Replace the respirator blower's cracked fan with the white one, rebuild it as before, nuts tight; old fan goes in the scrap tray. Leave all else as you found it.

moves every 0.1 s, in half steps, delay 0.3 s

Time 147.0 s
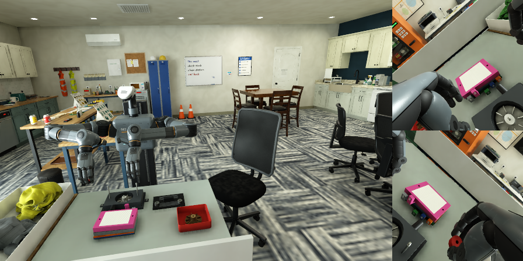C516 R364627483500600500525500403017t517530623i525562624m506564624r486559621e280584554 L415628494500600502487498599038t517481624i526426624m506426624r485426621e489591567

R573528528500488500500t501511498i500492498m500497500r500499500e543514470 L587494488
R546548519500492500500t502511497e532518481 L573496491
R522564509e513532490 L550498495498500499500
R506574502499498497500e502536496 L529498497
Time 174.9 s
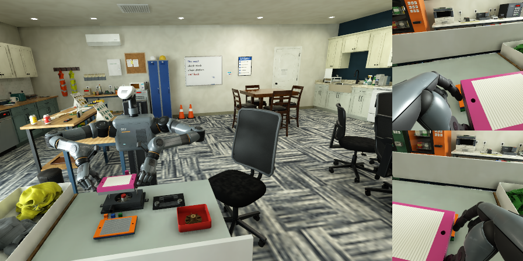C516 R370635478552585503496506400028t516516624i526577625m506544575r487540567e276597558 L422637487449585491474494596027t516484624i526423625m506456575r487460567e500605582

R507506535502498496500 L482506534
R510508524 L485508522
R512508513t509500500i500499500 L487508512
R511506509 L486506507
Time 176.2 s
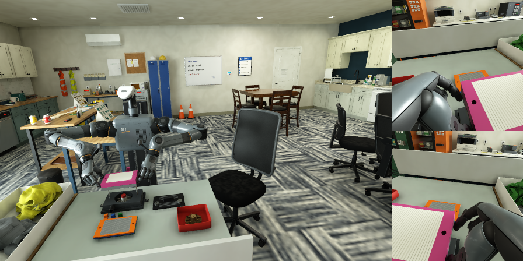C516 R368638491552585504497507400026t514518623i526579625m506544570r487540562e269594566 L419639500449585491473494596028t517485624i526425625m506456575r487460567e505604590

R514508508 L489510500t505499499
R512510507 L488510502
R513508505 L487508501t505498500
R513504505 Li500499500
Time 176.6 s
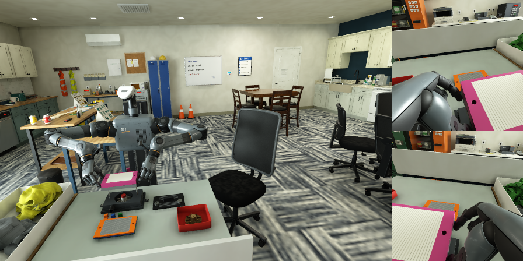C516 R368639491551586503495506400026t513519623i526579625m506544570r487540562e270595566 L420641500448585491475495597028t518485624i526424625m506456575r487460567e505605591

hold
Lt504498500
Lt504499500
R513500505 L489498500501502503500
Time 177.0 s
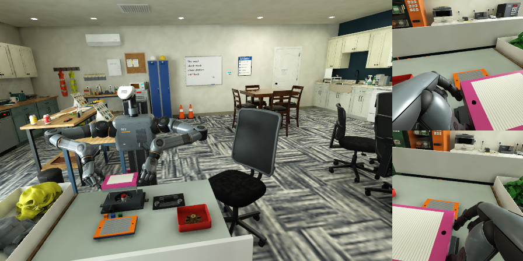C516 R368641491551586503495506400026t513519623i526579625m506544570r487540562e270596566 L420642500448585491475495597028t518484624i526424625m506456575r487460567e505606591

R514502508503498497500 L489500500503504503500i500500501
R514504508507498499500 L488502502506504502500
R513504505 L488504502
R513504505503496497500 L487504501
R513504505 L487506501501502503500
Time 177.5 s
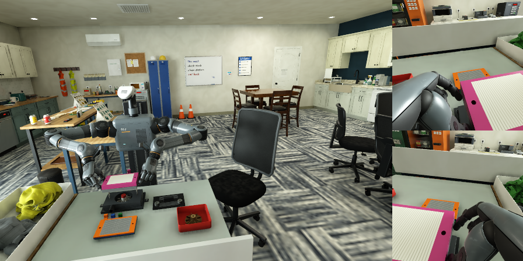C516 R368641492551586503494507400026t514519623i526579625m506544570r487540562e270596566 L420643500448585493476493597027t517483624i526423625m506456575r487460567e505605591

R513504505 L488504502
L487502501t503500500
R513500505 L487500499i500500499
R513500505501498498500 L487498499501504503500
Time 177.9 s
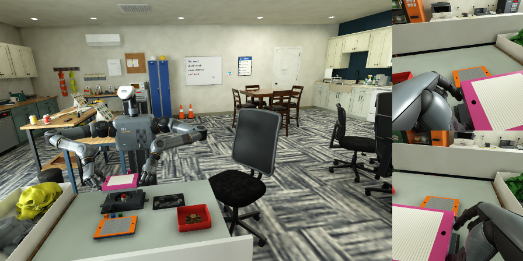C516 R369643492551586506494510401025t514519623i526579625m506544570r487540562e270596565 L420644500448585495475491597027t517483623i526424626m506456575r487460567e505606590

L487498499
hold
hold
R512496503 L487498499
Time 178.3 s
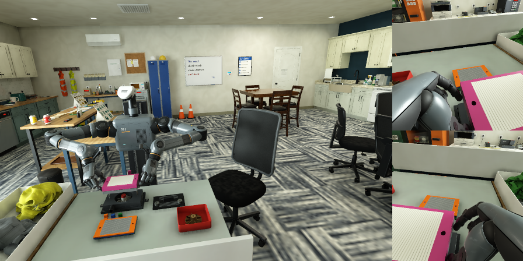C516 R369643492551586506493511401025t514519623i526578625m506544570r487540562e270596565 L420645500448585496476490597027t517484623i526424625m506456575r487460567e504606590

R512498503501496498500 L487500499500502504500t503499501
R512500503 L487502499i500499501
R512502503499496497500 L487502501
R513504505 L488504502497502501500t503499500
R513506505499496497500 L488504504
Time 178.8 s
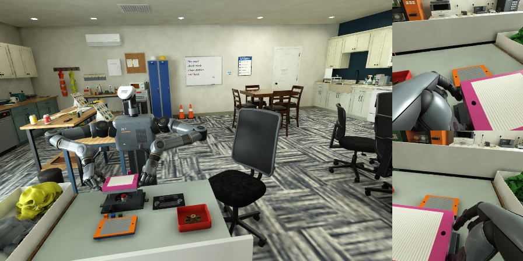C516 R368643491551586506493511401025t514519623i526578625m506544570r487540562e270596565 L420645499447585496476489597028t517484623i526424624m506456575r487460567e504606590

hold
L487500501
Li500499500
Lt503500500
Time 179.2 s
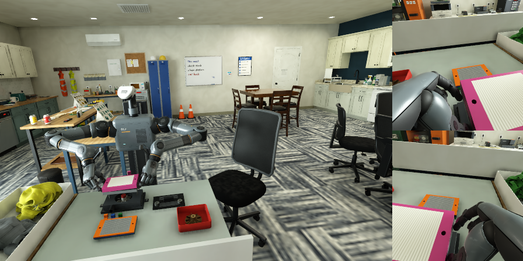C516 R368645491551586506494511401025t514519623i526578625m506544570r487540562e270597565 L420646500447585496476490596027t517483624i526424625m506456575r487460567e504607590

hold
R513496505499494497500 L488496504498500504500
R513496505499492497500 L486496507498498504500
R513494505 L487494505t503501500
R513490505i500495500m500500499r500501500 L486490503
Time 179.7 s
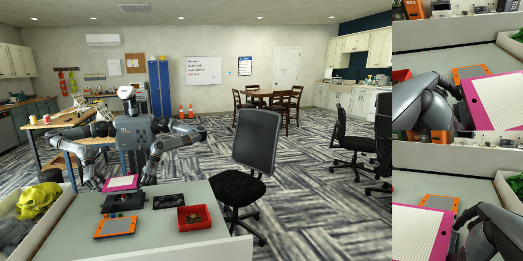C516 R368645491551586506494511401025t514519623i526578625m506544570r487540562e270597565 L420646500447585495475490596027t517483624i526424625m506456575r487460567e504607590

R513490505 L487488501
R513490505 L487488501
R513492505t503500500 L487492499499504502500
R513494505499498497500i500496500m500500501 L488494497499506502500
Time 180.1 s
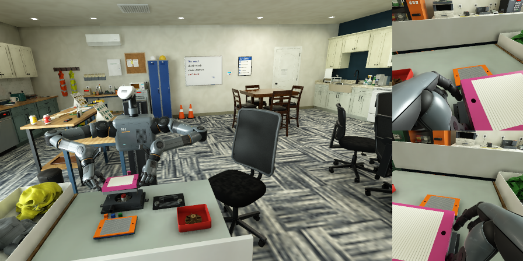C516 R368644491551586506495510401025t514520623i526578625m506544569r487541562e270596565 L420645500447585494474490596027t517483624i526424625m506456575r487460567e504607590

R512498507499500497500t502499501r500500501
Ri500497500m500500502 L487498499499506502500
R512502507501498498500r500499502 L487502499
R513504505t502499500m500500502 L487504501
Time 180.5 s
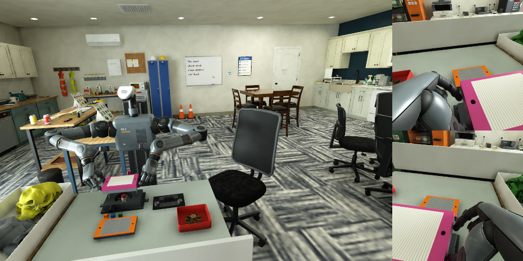C516 R368643491551586506494510401025t515519623i526577625m506544569r487541562e270596565 L420644500447585495475490596027t517483623i526424625m506456575r487460567e504606590

R513506505 L488506502
R513506505r500500501 L488508502
R513504505i500498500m500500501 Lt503501500
Li500498500
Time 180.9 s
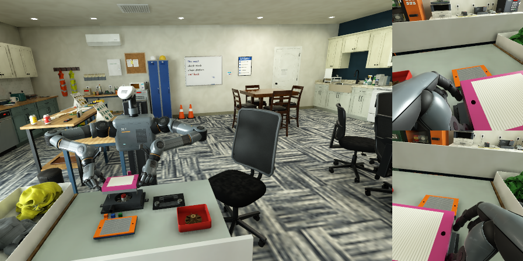C516 R368644491550586505493510401025t514519623i526577625m506544571r487540564e270597565 L420645499447585496476490597027t517484624i526424625m506456575r487460567e504606590

hold
hold
R513500505500494496500 L488498502498502504500
R514502503 L488502502497500503500
R514504503 L487504501
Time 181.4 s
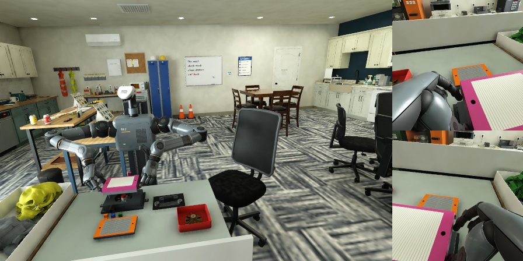C516 R368645491550586505493510401025t514519623i526577625m506544572r487540564e270597565 L420647499447585496476490597027t517484623i526423625m506456575r487460567e504607590

R513508505 L487506501
R513508505 L487506501
R513508505 L486508503
R513510505 L488508504499502502500
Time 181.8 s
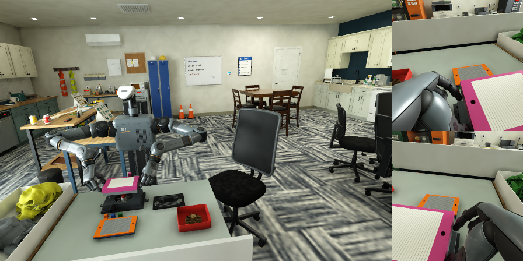C516 R368646491551586506494510401025t514519623i526577625m506544572r487540564e270598565 L420648500447585494475491596027t517484623i526424625m506456575r487460567e504608590

R513510505499494497500 L488508502t504502501
L487504501i500499501
hold
hold
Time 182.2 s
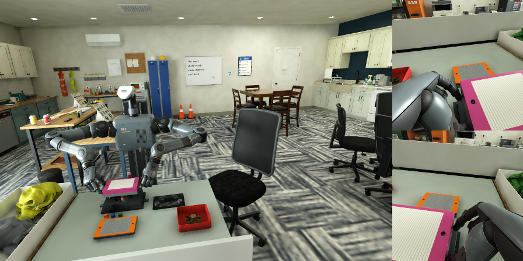C516 R368648491551586506494510401025t514519623i526577625m506544572r487540564e270599565 L420650500447585494474491596027t517484623i526423625m506456575r487460567e504609591

hold
R514504508 L487502501i500498500
R512510507 L487508501
R513518505 L487516501
R515524506502498496500e504512495 L487520501i500497500
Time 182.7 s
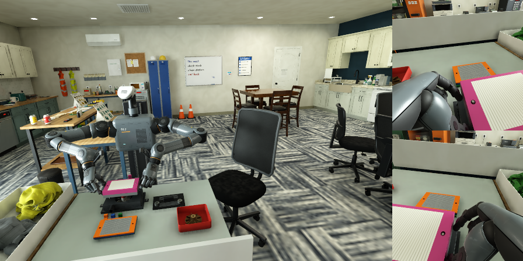C516 R368649491551586506495510401025t514519623i526577625m506544572r487540564e270599565 L420651500448585494474491596027t517484624i526424625m506456575r487460567e504610591

R514528508e504510495 L487524501500504500500t504501500
R513526505500496496500e503514497 L487522501
R513520505500496496500 L487518501e494508493
R513516505 L487514501
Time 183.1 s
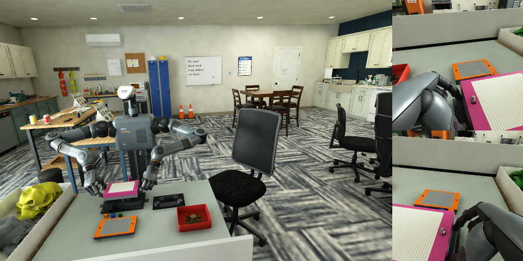C516 R368654491551586506494510401025t514519623i526577625m506544572r487540564e271601565 L420655500448585495475491596027t517484624i526424625m506456575r487460567e504612591

R515512506 L487510501
R512508507 L488508502
R507502505 L493502501
R498500504 L501498503
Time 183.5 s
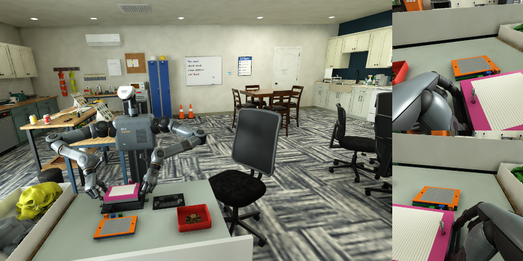C516 R368658491552585506494510401025t514519623i526577625m506544572r487540564e271603565 L420659500448586495475491596027t517484624i526423625m506456575r487460567e503613591

R488500502 L512498503t503502500
R480500496 L522498500i500500501
R479494478t501498500i500501500m500500503r500500502 L527492483t498500500i500501500
R484490455 L529486460t497499500i500502500
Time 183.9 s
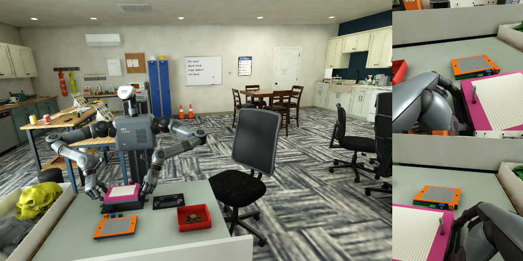C516 R368659492552585506496510401025t516519623i526576625m506544572r487540564e271604565 L420660500447585495476491597029t519485624i526422625m506456575r487460567e503613591

R494488430m500500502r500500502 L525486435
R503490415500498500500 L519488417500498500500
R512494403497498501500 L515492405498498499500e467500443
R515498400496498500500 L511498401496498498500e459504438
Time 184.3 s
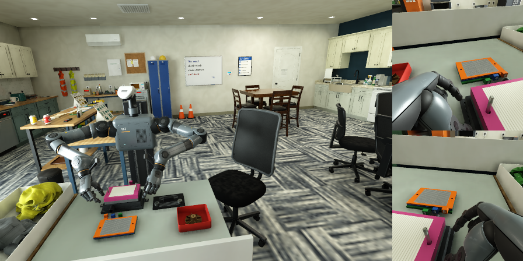C516 R364657485553585506496510401026t517517623i526576625m506544575r487540566e270602565 L426658494447585495476491597029t518485624i526423625m506456575r487460567e504611592

R517502401 L510500402496496498500e455506440
R515506405496500500500 L510506409496496498500e452506443
R515516422 L506518422e453510452
R514530439497500501500 L503534441e458514465
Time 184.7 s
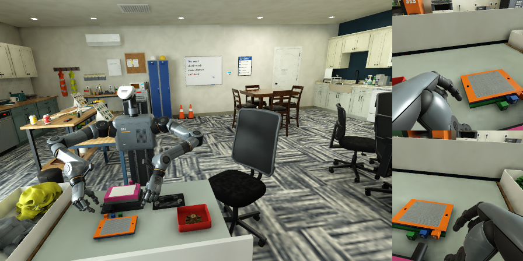C516 R366656461553584506498509400027t517516623i526576625m506544575r487540567e283606551 L429657471448585494475492596028t517484624i526423625m506456575r487460567e494612576

R513540453 L501542455e460520471
R512542461 L501542461e463520478
R509534473 L499534471e472510484
R505520483 L498522484
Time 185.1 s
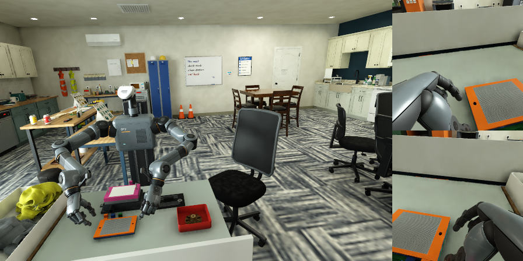C516 R369661447553585505499507400027t517516623i526576625m506544575r487540567e293608545 L430662457448585493474493596028t517484624i526423625m506456575r487460567e487613569

R503508493 L500510494
hold
R500498500500500500500
hold
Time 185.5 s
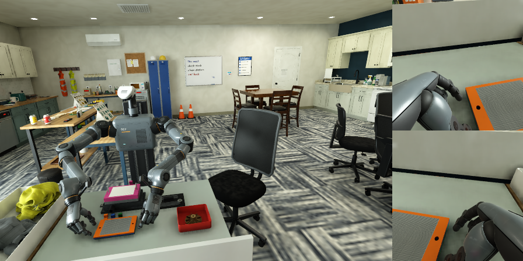C516 R371668442553585505498507400027t517516623i526576625m506544575r487540567e300612541 L430669452448585492474493596028t517484624i526423625m506456575r487460567e480616564

R500500500
hold
hold
R506502502 L493502501
R510506502 L489506500497500501500
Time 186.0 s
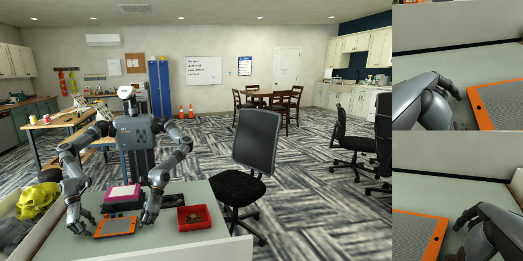C516 R371668442553585505498507400027t517516623i526576625m506544575r487540567e301612541 L430669452448585492474493596028t517484624i526423625m506456575r487460567e480616564

R514508502 L485508500
R514508502 L485506500
R512504503 L487504499
R510502502 L490502498
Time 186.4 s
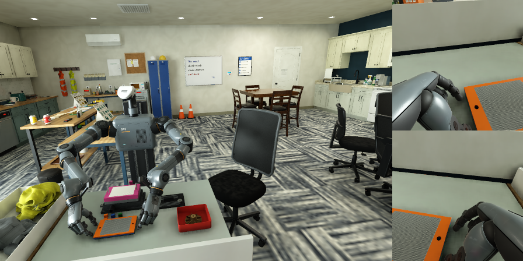C516 R372669442553585505498507400027t517516623i526576625m506544575r487540567e301612541 L428670452448585491474494596028t517484624i526423625m506456575r487460567e480617564

R507500503 L491498501
R507500505 L492498503
R508498508 L491498505t501499500
R507498509t501499501 L493498506
